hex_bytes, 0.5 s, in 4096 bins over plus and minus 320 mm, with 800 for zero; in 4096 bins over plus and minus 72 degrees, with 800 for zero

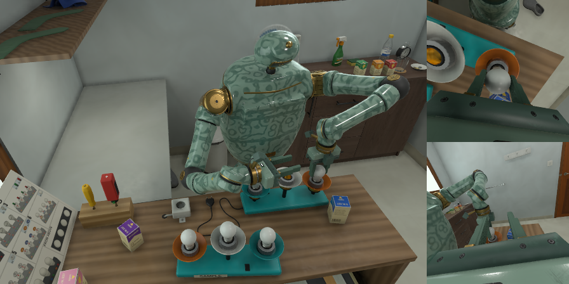R 232 626 691, 95 0 31, 31 0 -95, 42. L 387 801 831, 0 100 2, 97 -1 26, 48. Base. Camera 949, -2 61 79, 100 3 0

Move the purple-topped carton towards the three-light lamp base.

80687679680070F8049F47FB7F670A8137EE81A6EC800800800
